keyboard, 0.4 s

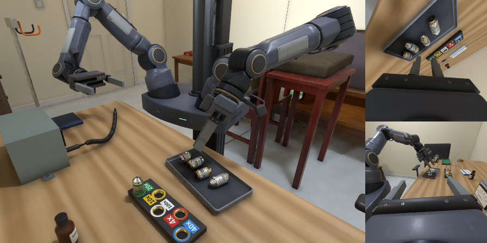R -246 220 695, 83 7 -56, -55 -7 -83, 110. L 36 288 454, -51 78 -37, -2 -44 -90, 27. Camera 370, -1 45 89, 100 1 0

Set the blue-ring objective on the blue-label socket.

L> a1 w15 i18 q29 j13 z3
